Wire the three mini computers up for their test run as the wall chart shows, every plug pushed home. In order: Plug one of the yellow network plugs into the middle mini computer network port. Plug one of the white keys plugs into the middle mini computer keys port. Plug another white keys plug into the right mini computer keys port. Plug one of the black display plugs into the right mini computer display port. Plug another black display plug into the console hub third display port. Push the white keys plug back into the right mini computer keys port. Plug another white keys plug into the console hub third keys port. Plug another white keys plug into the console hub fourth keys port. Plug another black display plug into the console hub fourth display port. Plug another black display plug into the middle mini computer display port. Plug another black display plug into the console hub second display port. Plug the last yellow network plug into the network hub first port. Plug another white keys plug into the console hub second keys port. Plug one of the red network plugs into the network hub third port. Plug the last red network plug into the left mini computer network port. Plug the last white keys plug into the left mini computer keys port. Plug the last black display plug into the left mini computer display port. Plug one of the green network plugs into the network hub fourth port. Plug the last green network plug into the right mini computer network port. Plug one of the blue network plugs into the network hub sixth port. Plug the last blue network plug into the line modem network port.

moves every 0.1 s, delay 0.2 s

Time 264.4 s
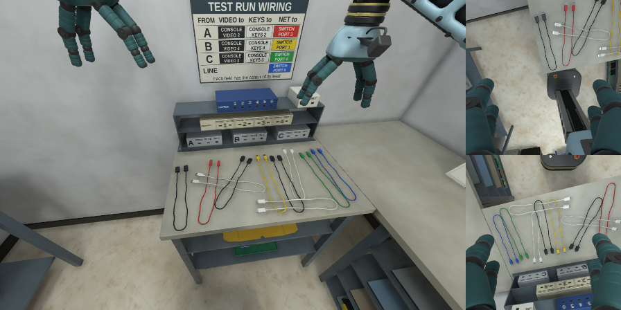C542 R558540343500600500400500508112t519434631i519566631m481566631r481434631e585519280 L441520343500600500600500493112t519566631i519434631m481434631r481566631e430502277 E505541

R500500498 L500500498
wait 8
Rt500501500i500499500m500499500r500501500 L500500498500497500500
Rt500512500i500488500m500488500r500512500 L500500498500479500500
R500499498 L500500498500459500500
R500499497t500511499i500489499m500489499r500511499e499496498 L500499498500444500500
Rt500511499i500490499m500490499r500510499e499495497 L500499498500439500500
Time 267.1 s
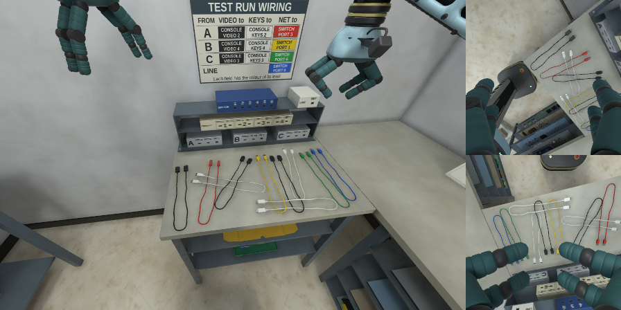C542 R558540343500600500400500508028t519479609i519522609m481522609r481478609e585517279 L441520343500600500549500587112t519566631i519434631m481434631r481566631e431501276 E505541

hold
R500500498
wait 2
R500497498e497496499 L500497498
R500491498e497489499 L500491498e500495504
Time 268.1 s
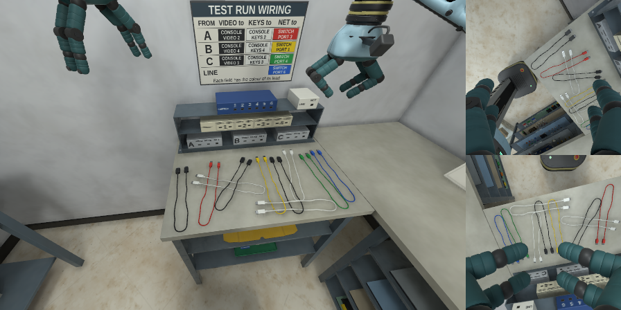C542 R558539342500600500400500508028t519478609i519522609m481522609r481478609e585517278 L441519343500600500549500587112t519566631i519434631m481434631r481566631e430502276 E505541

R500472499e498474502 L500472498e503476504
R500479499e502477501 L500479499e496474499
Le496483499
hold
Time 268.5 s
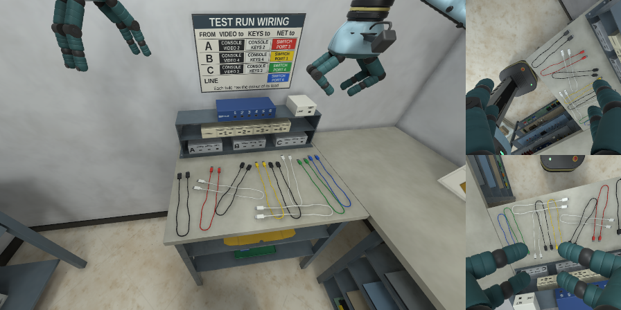C542 R558538342500600500400500508028t519478609i519522609m481522609r481478609e584517278 L441518343500600500549500587112t519566631i519434631m481434631r481566631e431503277 E505541

hold
L500499498
hold
hold
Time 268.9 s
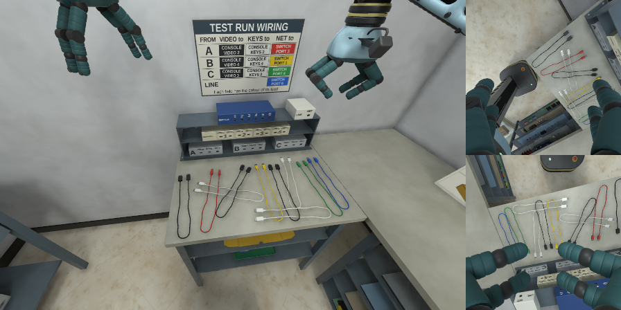C542 R558540342500600500400500508028t519478609i519522609m481522609r481478609e585517278 L441520343500600500549500587112t519566631i519434631m481434631r481566631e430501276 E505541

hold
B501498503
B503494512
B507489524
B510483536
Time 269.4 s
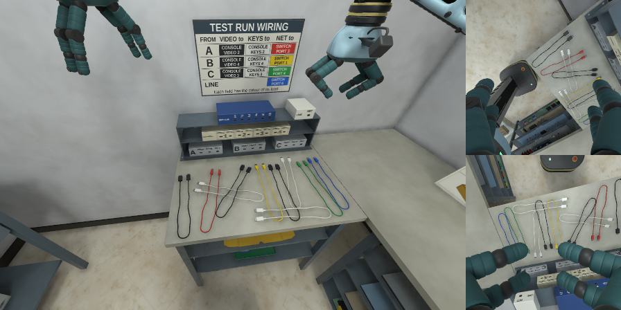C542 R558540342500600500400500508028t519478609i519522609m481522609r481478609e585517278 L441520343500600500549500587112t519566631i519434631m481434631r481566631e430501276 E505541

B513478547
B516474557
B519470564
B521468570
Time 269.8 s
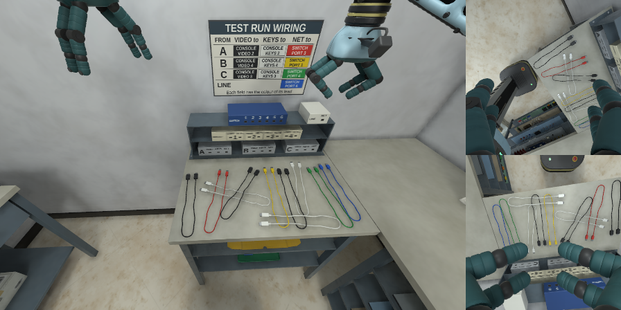C542 R558540343500600500400500508028t519478609i519522609m481522609r481478609e585517279 L441520343500600500549500587112t519566631i519434631m481434631r481566631e431501276 E505541

B522466574
B523465576
B523465577
B522466575
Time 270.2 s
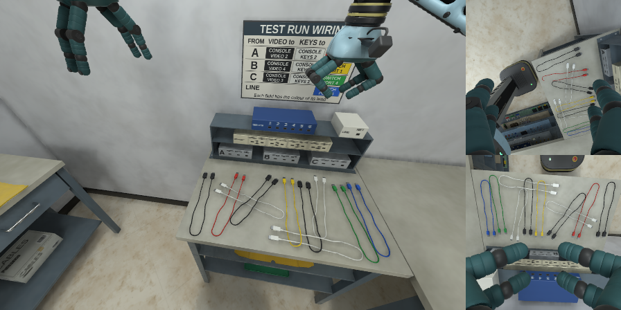C542 R558540342500600500400500508028t519478609i519522609m481522609r481478609e585517279 L441520343500600500549500587112t519566631i519434631m481434631r481566631e430501276 E505541

B521467571
B519470565
B517474557
B514478547
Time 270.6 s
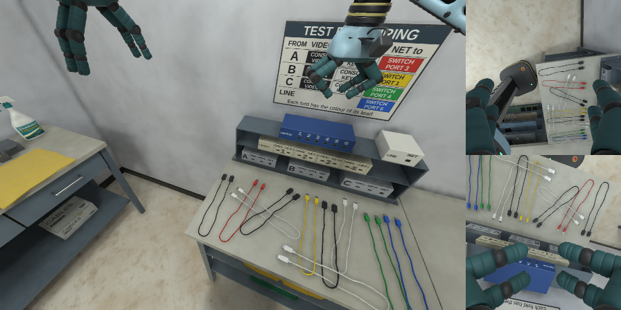C542 R558540342500600499400500508028t519478609i519522609m481522609r481478609e585517278 L441520343500600500549500587112t519566631i519434631m481434631r481566631e430501276 E505541

B511482537
B507488526
R499499497 B503494514
hold
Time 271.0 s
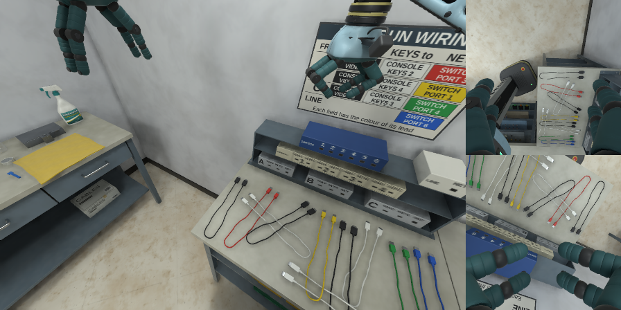C542 R558540342500600499400500508028t519478609i519522609m481522609r481478609e585517278 L441520343500600500549500587112t519566631i519434631m481434631r481566631e430501275 E505541

hold
hold
hold
hold
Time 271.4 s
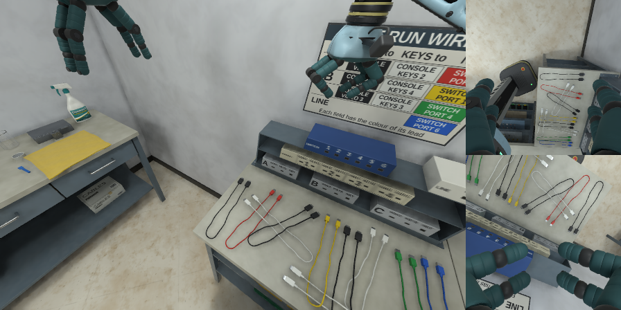C542 R558539342500600500400500508028t519478609i519522609m481522609r481478609e585517278 L441519342500600500549500587112t519566631i519434631m481434631r481566631e430501276 E505541

hold
hold
hold
E498500
